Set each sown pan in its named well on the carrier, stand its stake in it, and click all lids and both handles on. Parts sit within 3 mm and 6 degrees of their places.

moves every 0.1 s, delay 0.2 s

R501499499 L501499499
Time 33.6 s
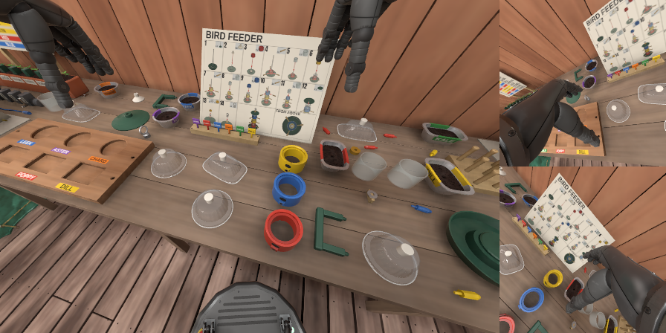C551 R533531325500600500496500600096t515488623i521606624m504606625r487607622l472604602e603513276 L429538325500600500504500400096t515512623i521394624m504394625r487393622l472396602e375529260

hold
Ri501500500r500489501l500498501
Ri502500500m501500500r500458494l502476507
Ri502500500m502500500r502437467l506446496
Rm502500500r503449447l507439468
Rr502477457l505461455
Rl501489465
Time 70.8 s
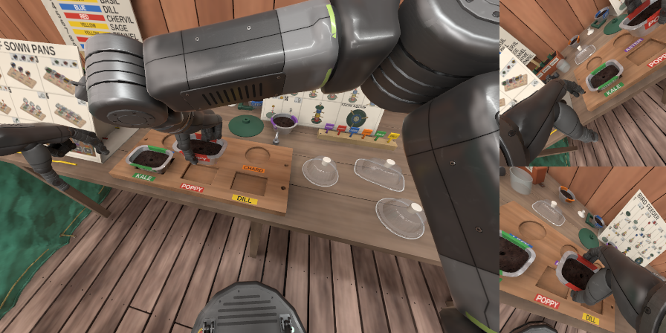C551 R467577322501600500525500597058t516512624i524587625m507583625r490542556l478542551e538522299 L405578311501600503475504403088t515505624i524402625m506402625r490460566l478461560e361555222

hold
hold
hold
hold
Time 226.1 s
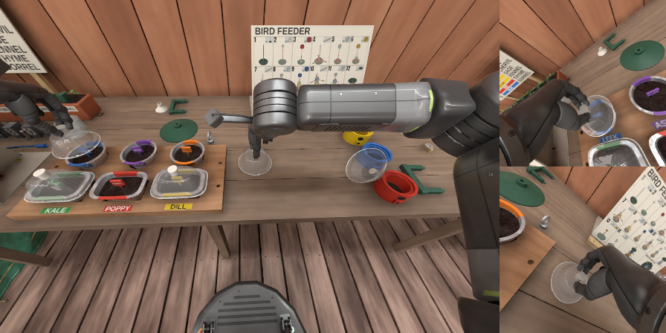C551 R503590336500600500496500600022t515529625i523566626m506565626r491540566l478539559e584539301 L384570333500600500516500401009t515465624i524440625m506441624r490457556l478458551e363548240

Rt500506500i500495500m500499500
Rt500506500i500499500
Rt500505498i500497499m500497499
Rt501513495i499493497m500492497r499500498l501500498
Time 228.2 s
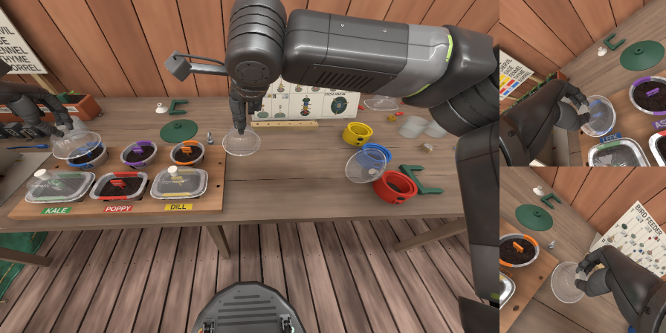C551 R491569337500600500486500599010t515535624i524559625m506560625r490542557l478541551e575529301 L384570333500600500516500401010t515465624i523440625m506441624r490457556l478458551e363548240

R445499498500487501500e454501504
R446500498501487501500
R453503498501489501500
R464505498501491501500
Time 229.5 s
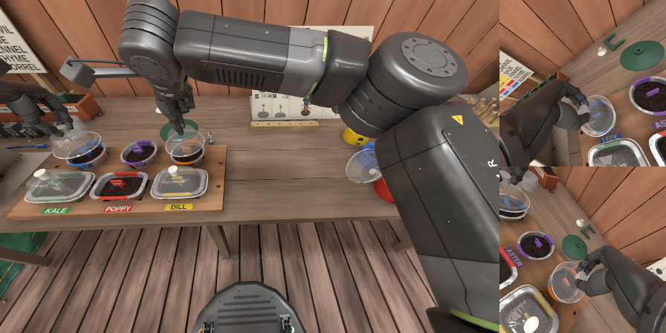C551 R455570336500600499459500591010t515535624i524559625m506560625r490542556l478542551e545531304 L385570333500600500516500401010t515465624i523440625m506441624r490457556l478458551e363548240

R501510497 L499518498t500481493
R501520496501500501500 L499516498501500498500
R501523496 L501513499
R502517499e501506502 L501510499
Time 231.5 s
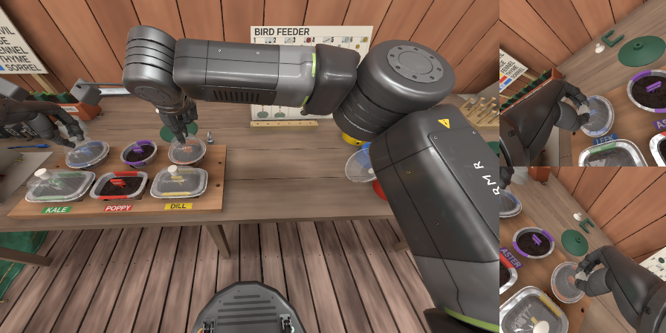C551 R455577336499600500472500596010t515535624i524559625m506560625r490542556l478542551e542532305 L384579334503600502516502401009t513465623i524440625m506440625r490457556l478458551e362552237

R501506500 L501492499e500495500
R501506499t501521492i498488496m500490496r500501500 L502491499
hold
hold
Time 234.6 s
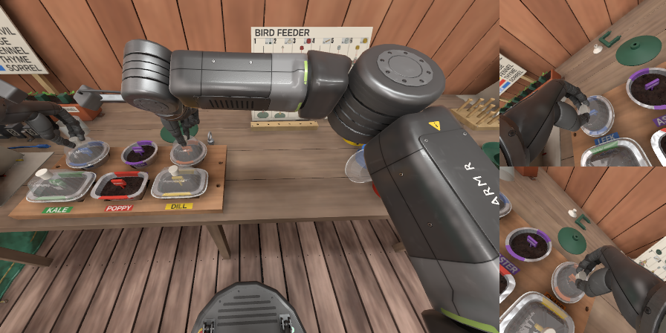C551 R455579336498600501477499597010t515536624i524560625m505560625r490543556l478542551e541534305 L384579334502600502512502401011t513465623i524439625m505439625r490457556l478458551e362551237

hold
R501514499 Lt500502500i500498500m500498500
R501509499 Lt501508500i500493500m500493500r500502502l500501501
R502503499 L501498501r500502506l501502505
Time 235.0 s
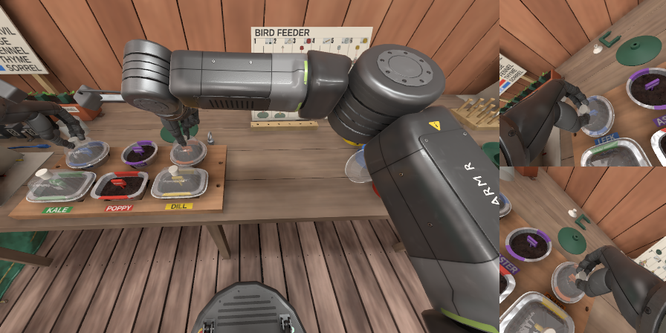C551 R455579336498600501477499597010t515536624i524560625m505560625r490543556l478542551e541534305 L384579334502600502512502401015t513467624i523437625m505437625r490457556l478458551e362551237

R502497499 L501497500i500496500m501495500r500500505l500501504
R502493499 L501496500t501503501r500501503l501501503
R501492498 Lr500500502l500500502
L502497498r500500502
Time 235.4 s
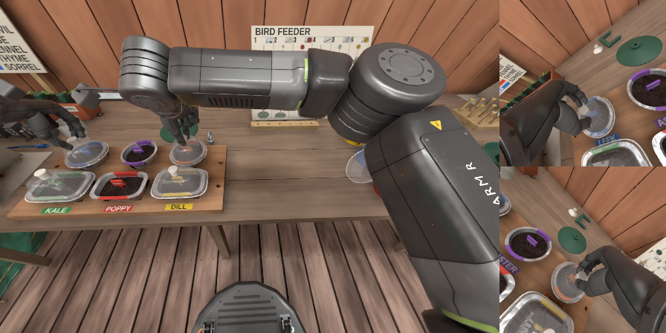C551 R455579335499600500477500597009t515536624i524560625m505560625r490543556l478542551e541533304 L384579334503600502512502401029t514475624i523431625m506431625r490459561l478460555e363551236

Lr500500502l500500502
Lr500500502
Lr500500502l501500502
Lr500500502
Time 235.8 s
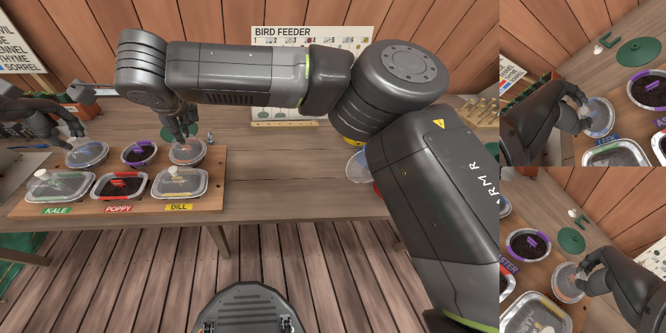C551 R455577335499600500477500597009t515536624i523560625m505560625r490543556l478542551e541532304 L384578334503600502512502401030t515476625i523431625m506431625r490459564l478460557e363551236

hold
Lr500501501l500500501
hold
L501500497
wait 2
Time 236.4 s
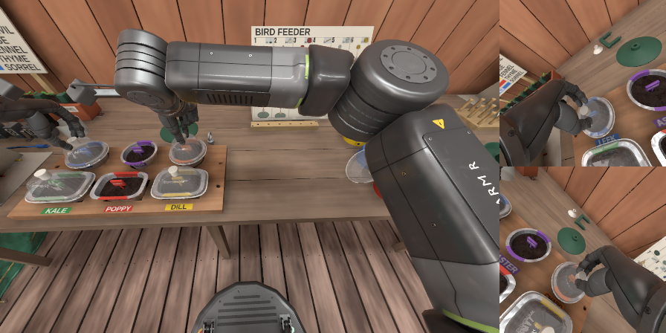C551 R455577335499600500477500597009t515536624i523560625m505560625r490543556l478542551e541532304 L384578334503600502512502401030t515476625i523431625m506431625r490460566l479460559e363551236

hold
R502501500500498501500
R502502500500497501500
R502504500501496501500
R501503500501496501500t501521492
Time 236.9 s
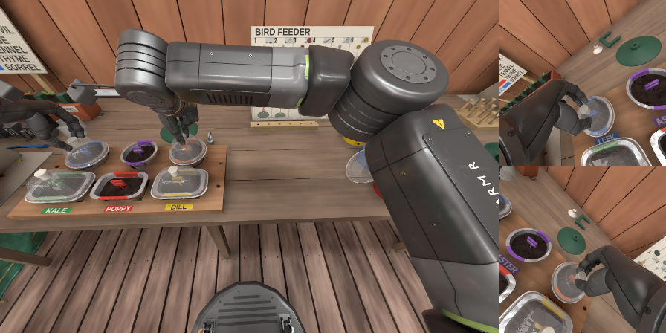C551 R455578335499600500476500597009t515536624i523560625m505560625r490543556l478542551e542533304 L384579333503600502512502401030t515476625i523431625m506431625r490460566l479460559e362551235

R502502500
hold
hold
hold
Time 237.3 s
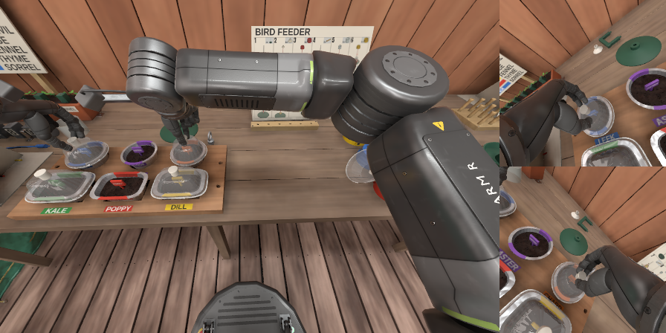C551 R455579336498600501472499596009t515536624i523560625m505560625r490543556l478542551e543534305 L384579333503600502512502401030t515476625i523431625m506431625r490460566l479460559e362551235

hold
R501500498t500516494i499492497m500492497
Rt500505498i500497499m500497499
Rt500499500i500501500m500501500
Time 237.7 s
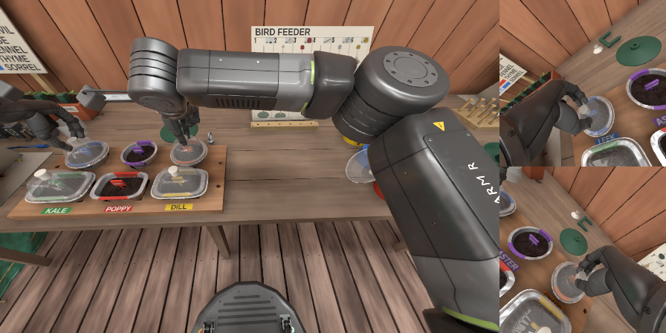C551 R455579336498600501472499596009t515536624i523560625m505560625r490543556l478542551e544534305 L384579333503600502512502401030t515476625i523431625m506431625r490460566l479460559e362551235

Rt500499500
Rt500498500i499502500m500502500
Rt500497500i500502500m500502500
Rt500496500i500503500m500503500
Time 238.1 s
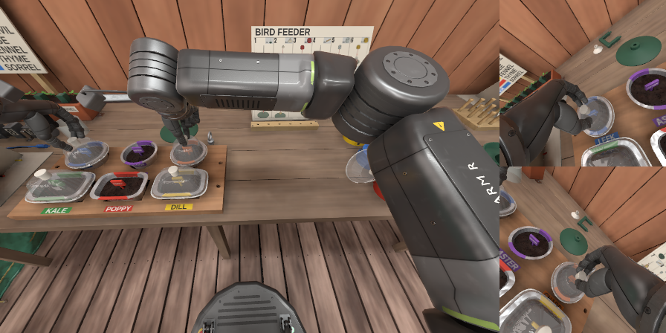C551 R455579336498600501472498596012t515535624i524561626m505562625r490543556l478542551e543534305 L384579333503600502512502401030t515476625i523431625m506431625r490460566l479460559e362551235

R501499499m500503500
Rt500495501i500504500m500504500
Rt500489501i500508500m500507500r500498503l500499503
R501498499t500488501i500506500r500498506
R501497499t500488500i500503500m501503500r500499504l501498506 L501498499
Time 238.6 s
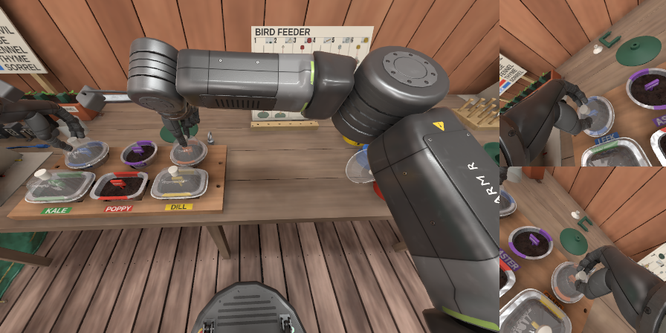C551 R455579336498600501472499596019t515531624i524565625m505566625r490543556l478542551e543534305 L384579333503600502512502401030t515476625i523431625m506431625r490460566l479460559e362551235

R501496499r500500502l501499503e498497499
Rt501500500i500499500m501499500r500500502e498497499
Rt500504500l500500502
Rt500505500r500500502
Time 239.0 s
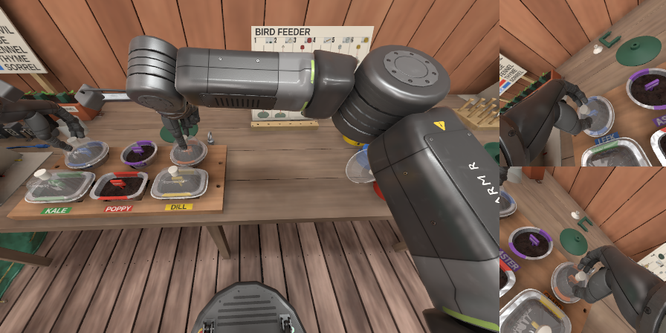C551 R455578335498600501472499596036t515519624i524570625m506570625r490541561l479540556e543533305 L384578333503600502512502401030t515476625i523431625m506431625r490460566l479460559e362551235

Rr500500502
Rr500500502l500500502
R501492499r500500502 L501492499
R501480499 L501480499
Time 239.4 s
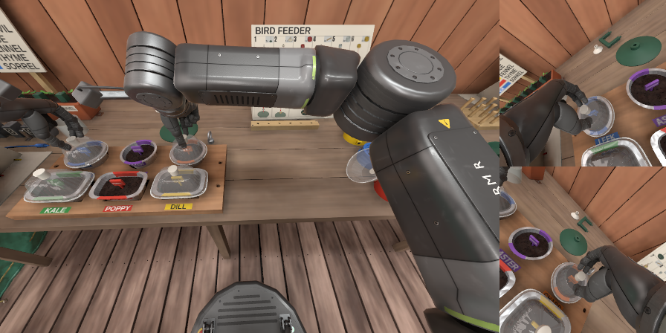C551 R455578335498600501472499596031t515524624i524569625m507570625r490541564l478540558e543533304 L384578333503600502512502401030t515476625i523431625m506431625r490460566l479460559e362551235

R501471499r500499501 L502471499
R502470499r500499501 L502470499
R501478499 L501477499
R501487499 L501487499
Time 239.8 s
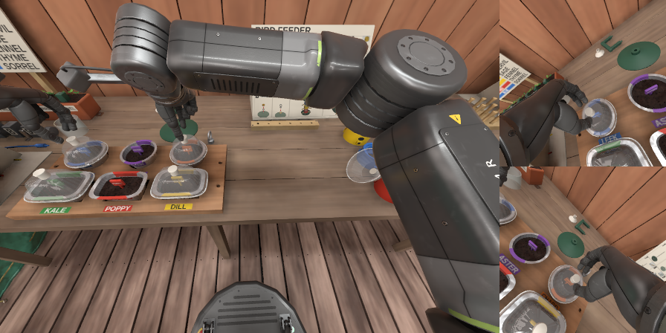C551 R455570335498600501472499596031t515524624i524569625m507570625r490541565l478540559e543530303 L384571333503600502512502401030t515476625i523431625m506431625r490460566l479460559e363549237

Re497495498
hold
L501498499
B500499500
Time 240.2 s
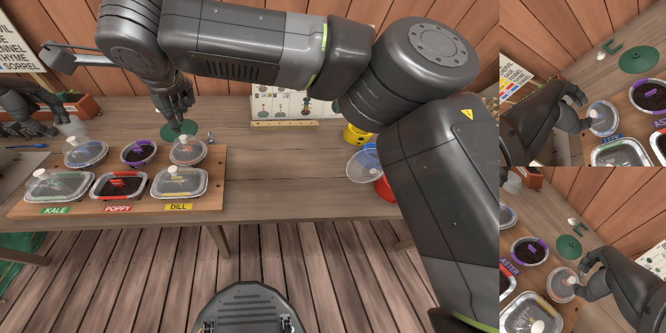C551 R455566335498600501472499596031t515524624i524569625m507570625r490540566l478540559e543527302 L384567333503600502512502401030t515476625i523431625m506431625r490460566l479460559e363548238

B502493500
B504481500
B507468500
B510456500
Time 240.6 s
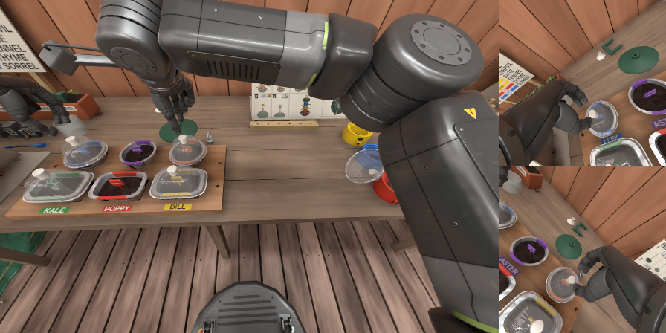C551 R456566335498600501472498596031t515524624i524569625m507570625r490540566l478540559e543527302 L385567333503600502512502401030t515476625i523431625m506431625r490460566l479460559e364548239

B512446499
B513440500
B514438500
B514440500
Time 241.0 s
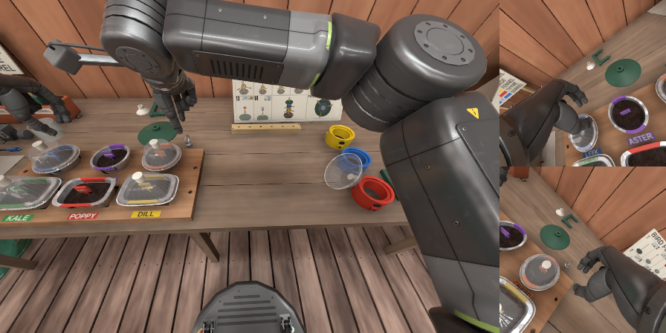C551 R456566336498600501472499596031t515524624i524569625m507570625r490540566l478540559e541527302 L385567333502600502512502401030t515476625i523431625m506431625r490460566l479460559e361548238

B513445499
B511452500
B508462500
B506474500
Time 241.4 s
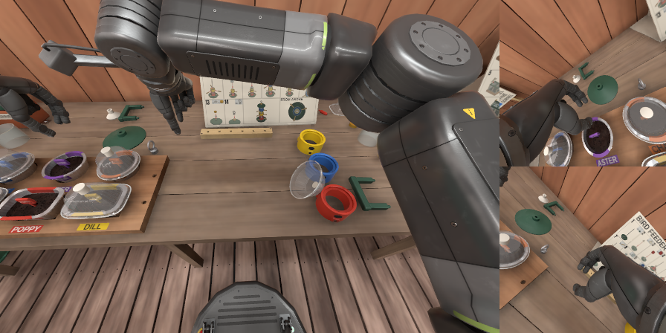C551 R455566335498600501472499596031t515524624i524569625m507570625r490540566l478540559e539527301 L384566333502600502512502401030t515476625i523431625m506431625r490460566l479460559e360548237

B503488500
hold
hold
hold
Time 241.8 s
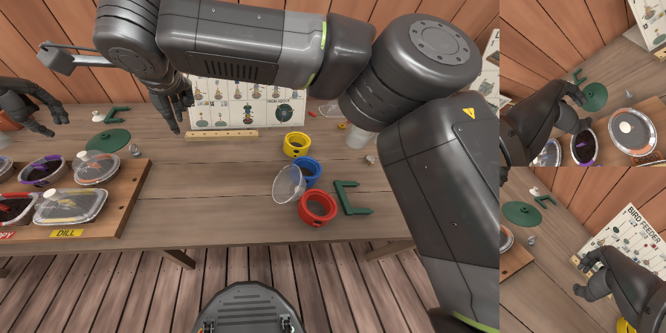C551 R455566335498600501472498596031t515524624i524569625m507570625r490540566l478540559e541527302 L384566333502600502512502401030t515476625i523431625m506431625r490460566l479460559e362548238

hold
hold
R503499500
hold
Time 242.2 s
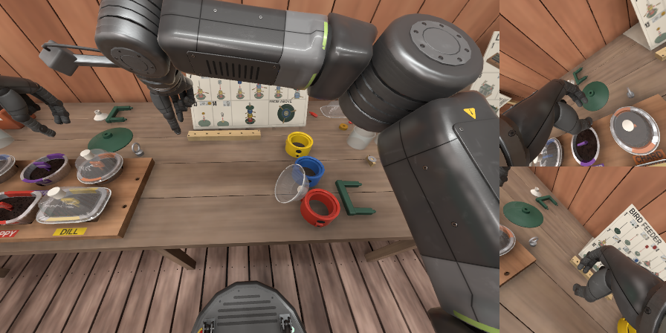C551 R455566335498600501472499596031t515524624i524569625m507570625r490540566l478540559e543527302 L384567333503600502512502401030t515476625i523431625m506431625r490460566l479460559e363548238

hold
hold
hold
R513496500498501504500t500499500i500501500m500501500 L515499497501505499500t500501500i500499500m500499500
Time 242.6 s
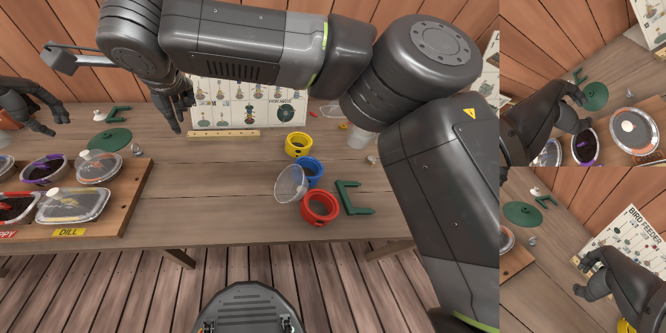C551 R455566335498600501472499596031t515524624i524569625m507570625r490540566l478540559e543527302 L384567333503600502512502401030t515476625i523431625m506431625r490460566l479460559e363548238

R525494502496502509500 L530500494502510497500
R538491504493504515500 L546501492504515495500
R545490504491504518500 L555502491504517494500
R549490504490504519500e563517500 L558503490504519494500
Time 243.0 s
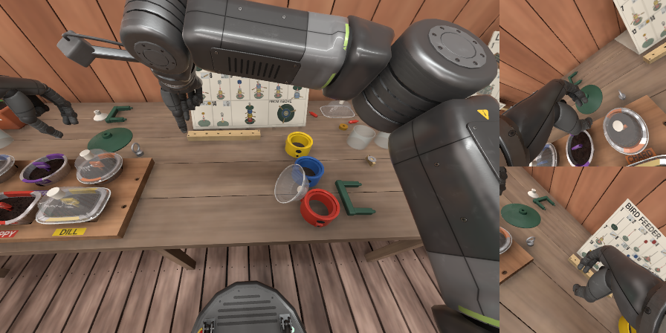C551 R461565336491600498474500596032t515523624i524570625m507570625r490540566l478540559e549528303 L391567332505600504504503400032t515476625i523430625m506430625r490460566l479460559e363548238

R549490505490504519500e561521496 L559503489505520494500
R549490505490504518500e559521491 L559502489505520493500
R549490505490504519500 L560502490505520493500
R549490504490504519500 L560503490504520493500
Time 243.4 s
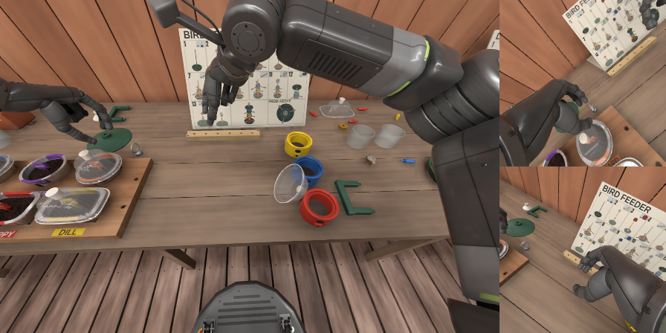C551 R477561337465593487479506598033t515523624i524570625m507570625r490540566l478540559e572535304 L413569328514599507479510403032t515477625i523430625m506430625r490460566l479460559e363550238

R549491504490504519500 L560503490504520493500e503497515
R549491504490504519500 L560503490505521493500
R549491505490504519500 L560503490505520493500
R549491505490504519500 L560503490505520493500
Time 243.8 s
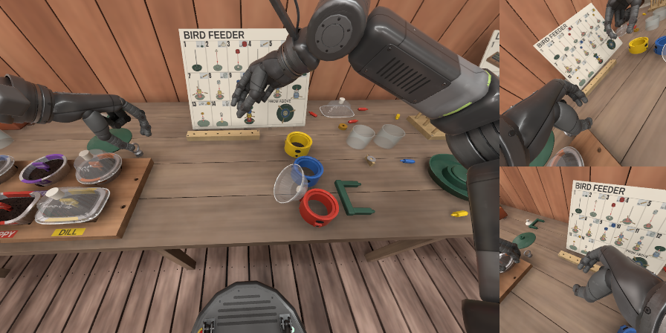C551 R495557339442579478482514597033t515523624i524570625m507570625r490540566l478540559e593545297 L437570325525597508455518412032t515477625i523430625m506430625r490460566l479460559e364549242

R549492504491504519500 L559503491505520493500
R549492504491504519500e533519470 L559503491505520493500e514500533
R548492504491504519500e529516470 L559503491504520493500e517500536
R547491504490504519500 L559503490504520493500e521502539
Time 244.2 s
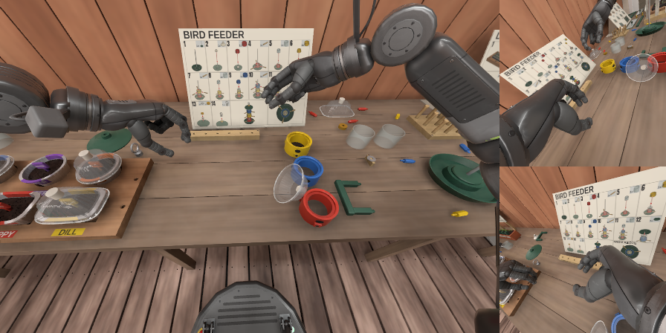C551 R515553341421555473482522596033t515523624i524570625m507570625r490540566l478540559e612556284 L463571321536593505433530432032t515477625i523430625m506430625r490460566l479460559e368549255

R547493503490503519500 L559504491505520493500e524507541
R547492503491503520500 L560504491505520493500e527510542
R546493503491503520500 L560503491505520493500
R545492503491504519500 L559503491505519493500
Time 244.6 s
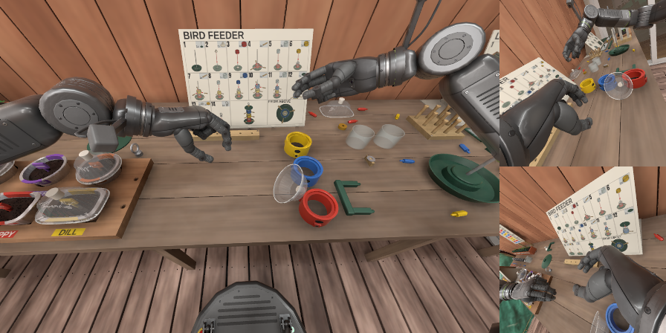C551 R531550342410533471481529594033t515523624i524570625m507570625r490540566l478540559e619561276 L483573318544590500422538451032t515477625i523430625m506430625r490460566l479460559e374550267

R542493503491503518500 L558503491505519492500
R535493502493503515500 L557504491504519493500e544523538
R525495501495502511500 L554503491504518493500e545523533
R513496500497501506500 L545503492504515494500e541521526
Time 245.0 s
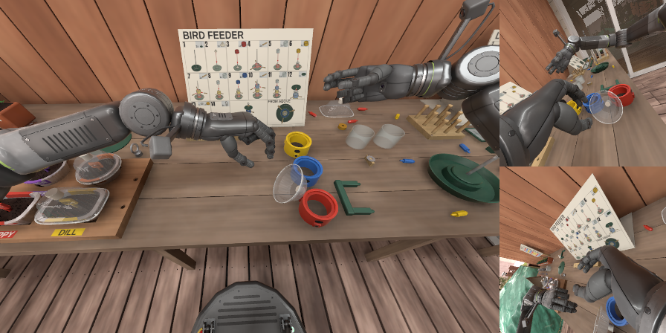C551 R548546344404506474477534591033t515523624i524570625m507570625r490540566l478540559e625566266 L506574314551586493416548475032t515477625i523430625m506430625r490460566l479460559e388556283

R504498499 L533503494503511495500e533519518
L517502497502506497500
hold
hold
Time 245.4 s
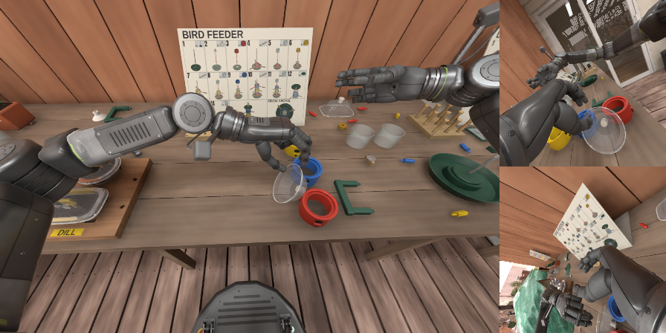C551 R553545344403497475476536590033t515523624i524570625m507570625r490540566l478540559e626567263 L523576311555583486416554493032t515477625i523430625m506430625r490460566l479460559e403564294

L499500498500500500500
hold
hold
hold
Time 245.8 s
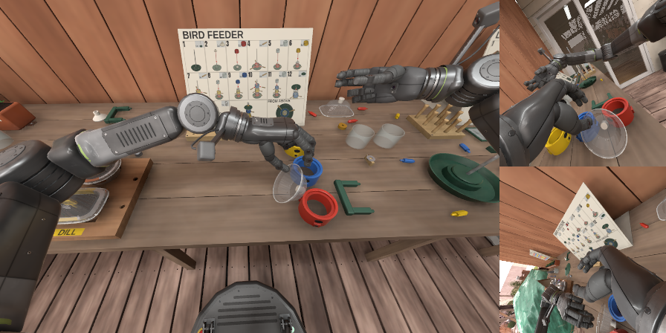C551 R553545344403498475476536590033t515523624i524570625m507570625r490540566l478540559e626567263 L524576311555582486417555494032t515477625i523430625m506430625r490460566l479460559e405565295

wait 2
R497498499
hold
R497498499
hold
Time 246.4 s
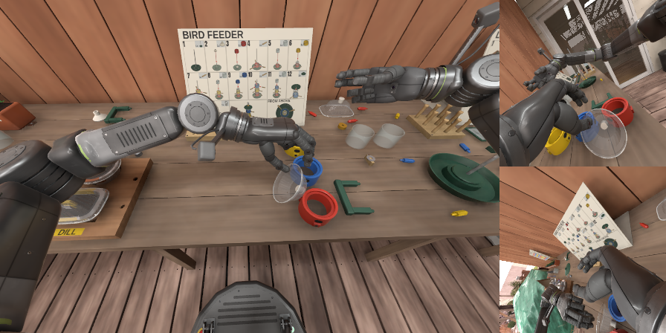C551 R552545344403498475476536590033t515523624i524570625m507570625r490540566l478540559e626567264 L524576312555582486417555495032t515477625i523430625m506430625r490460566l479460559e405565295

hold
L503508498
L507516497
L511522496499501500500
L498500501500500500500
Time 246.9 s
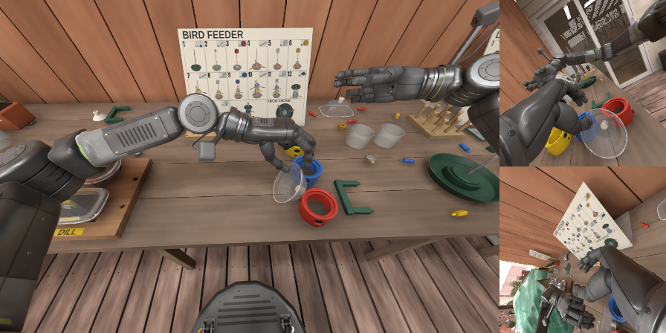C551 R552545345403498475476536590033t515523624i524570625m507570625r490540566l478540559e626567264 L524576312555582487417555495032t515477625i523430625m506430625r490460566l479460559e405565295

hold
hold
R498497499
hold
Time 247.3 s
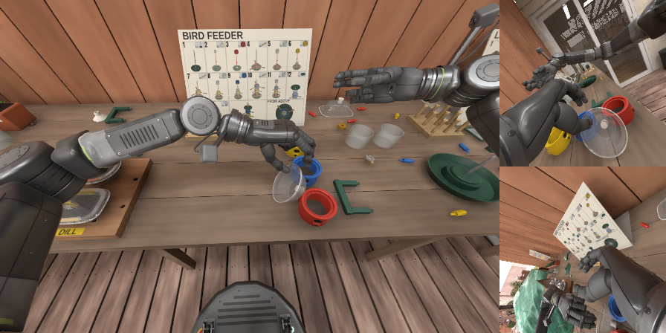C551 R552545345403498475476536590033t515523624i524570625m507570625r490540566l478540559e625567264 L524577312555583488416555495032t515477625i523430625m506430625r490460566l479460559e405565295

L499499500500500500500
Le500495501
Le500492501
L499499499e499489500
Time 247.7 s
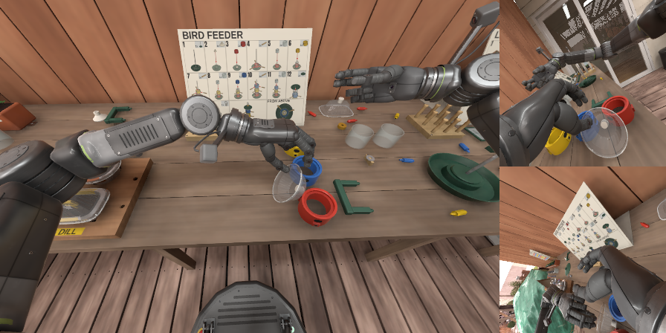C551 R552545345403498475476536590033t515523624i524570625m507570625r490540566l478540559e625567264 L524577312555583488416554495032t515477625i523430625m506430625r490460566l479460559e405565295

hold
hold
hold
hold
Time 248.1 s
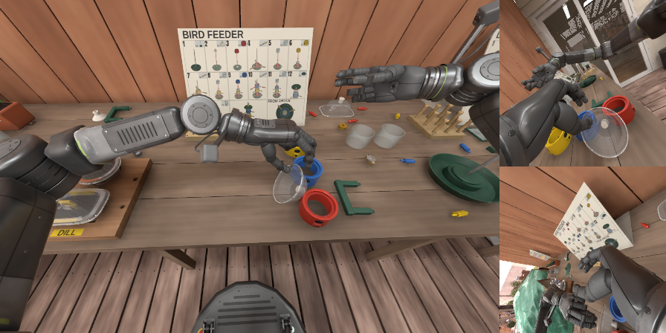C551 R552544344403498475476536590033t515523624i524570625m507570625r490540566l478540559e626567263 L525577312555583488416555495032t515477625i523430625m506430625r490460566l479460559e405562295

L499499499
Le499490500
Le499480500
Le499474500
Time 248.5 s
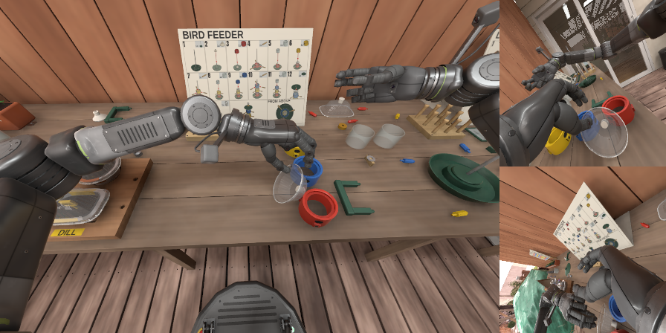C551 R552545344403498475476536590033t515523624i524570625m507570625r490540566l478540559e626567263 L525577312555583488416555495032t515477625i523430625m506430625r490460566l479460559e405562295

Le500476500
Le499481499
hold
hold
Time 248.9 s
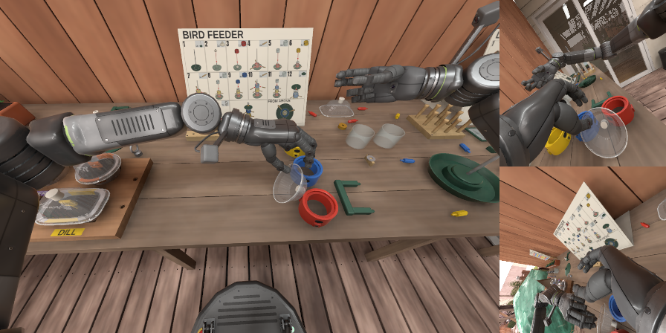C551 R552545344403498475476536590033t515523624i524570625m507570625r490540566l478540559e626567263 L525577312555583488416555495032t515477625i523430625m506430625r490460566l479460559e404553295

hold
hold
L501500500499501502500
L502501500498502504500
L503501499497502506500
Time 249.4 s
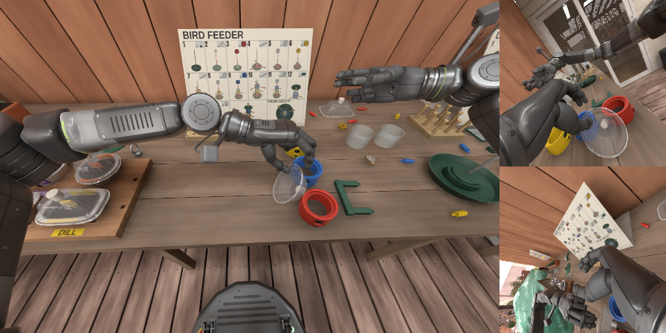C551 R552545344403498475476536590033t515523624i524570625m507570625r490540566l478540559e626567263 L525577312554583487416554495032t515477625i523430625m506430625r490460566l479460559e405551295

L503501499497502506500
L503501499497502506500
L503501500498503506500
L503501499498503506500
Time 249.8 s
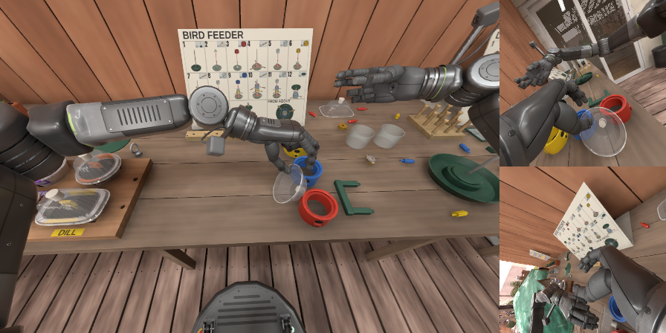C551 R552545344403498475476536590033t515523624i524570625m507570625r490540566l478540559e626567263 L526578312548586483412548495032t515477625i523430625m506430625r490460566l479460559e408548296

L503501500498502505500
L502501499498501503500
hold
hold
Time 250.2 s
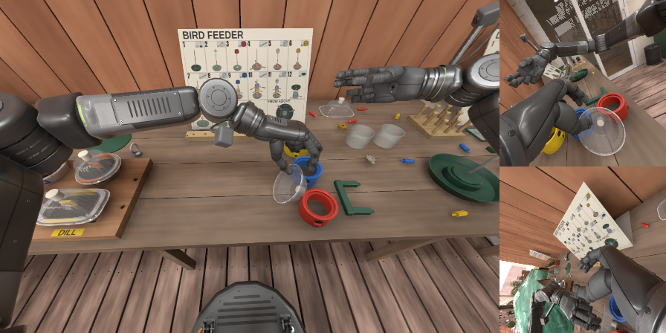C551 R552545344403498475476536590033t515523624i524570625m507570625r490540566l478540559e626567263 L527579312541589479409541497032t515477625i523430625m506430625r490460566l479460559e412546297

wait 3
L498499499
L497499499
hold
hold
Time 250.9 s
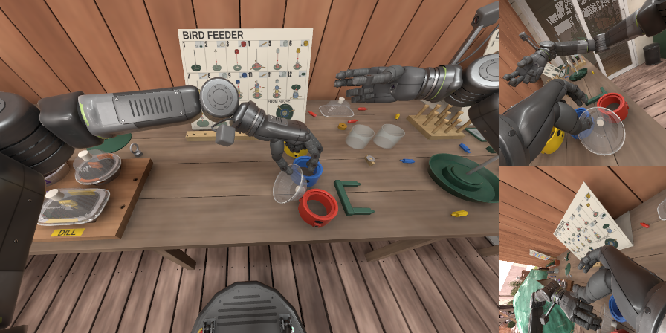C551 R552545344403498475476536590033t515523624i524570625m507570625r490540566l478540559e626567263 L527579312540589478409541497032t515477625i523430625m506430625r490460566l479460559e412546298

hold
L503506497501499498500
L506513495501499496500
L508519493501499494500e501516502
L507517494501498495500e501515502
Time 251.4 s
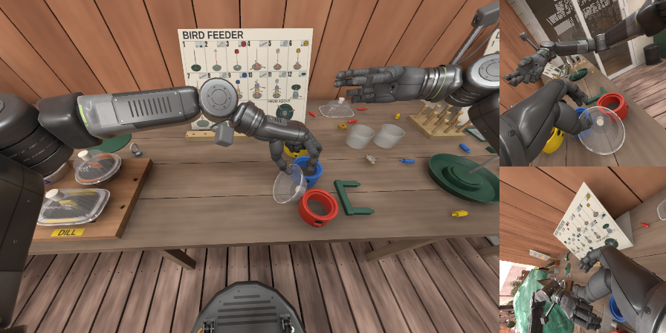C551 R552545344403498475476536590033t515523624i524570625m507570625r490540566l478540559e626567263 L527580312541589479409541497032t515477625i523430625m506430625r490460566l479460559e412546298

L504511496501499497500e501510501
hold
L500499499500500499500
Lt500496500i500502500m500502500
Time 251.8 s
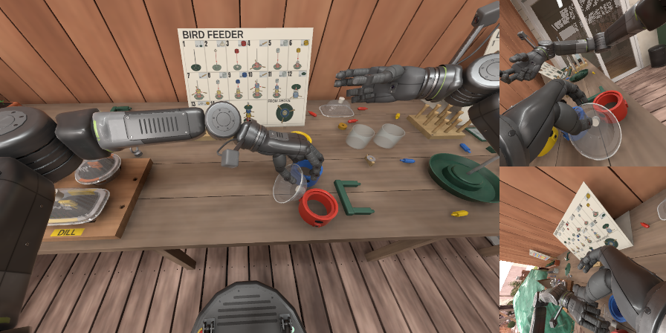C551 R552545344403498475476536590033t515523624i524570625m507570625r490540566l478540559e626567263 L530586310547586481412547496032t515477625i523430625m506430625r490460566l479460559e412552298

Lt500494500i500505500m500504500
Lt500494500
Lt500495500i500505500m500504500
Lt500495500i500505500m500504500
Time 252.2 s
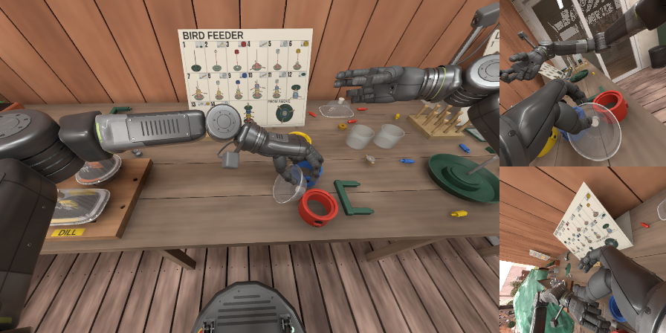C551 R552545344403498475476536590033t515523624i524570625m507570625r490540566l478540559e626567263 L530587310547586480412547496025t515473625i523433625m506432625r490460566l479460559e412552298

Lt500495500i500505500m500504500
Lt500495500i500505500m500504500
Lt500495500i500505500m500504500
Lt500495500i500505500m500504500
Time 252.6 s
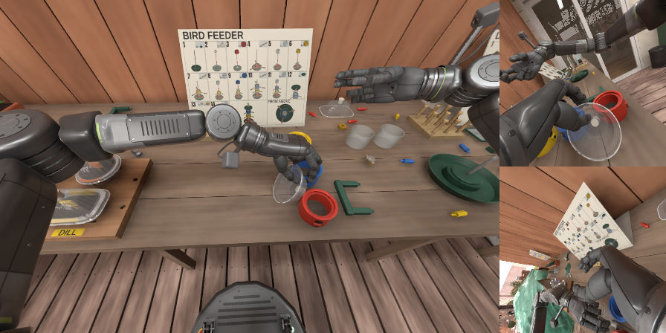C551 R552545344403498475476536590033t515523624i524570625m507570625r490540566l478540559e626567263 L530587310547586480412547496015t515467625i523438625m506436625r490460566l479460559e412552298

Lt500495500i500505500m500504500
Lt500495500i500506500m500504501
Lt500499499i500500499m500504500
Lm500503500
